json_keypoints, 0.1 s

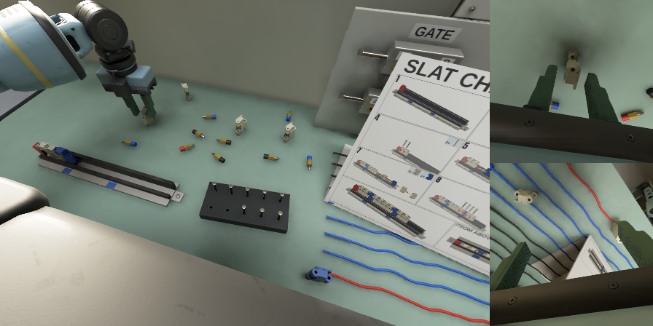R 338 -574 156, 1 1 -100, -86 51 0, 110. L 536 416 49, 0 0 -100, 17 -99 0, 36. Base. Head 17 54. Camera 189 22 435, 56 17 -81, 30 -95 0
{"right": {"points": [336.7, -575.1, 275.8, 393.4, -607.3, 156.0, 281.7, -540.9, 155.7]}, "left": {"points": [536.6, 416.1, 169.3, 540.8, 388.6, 49.2, 531.4, 444.0, 49.4]}, "base": [0.0, 0.0, 0.000], "head": [0.302, 0.949]}

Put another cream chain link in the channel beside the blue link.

{"right": {"points": [336.4, -575.4, 276.3, 393.3, -607.5, 156.5, 281.5, -541.1, 156.2]}, "left": {"points": [536.5, 415.9, 169.8, 541.1, 388.3, 49.8, 531.7, 443.7, 49.8]}, "base": [-0.1, 0.0, 0.000], "head": [0.301, 0.947]}
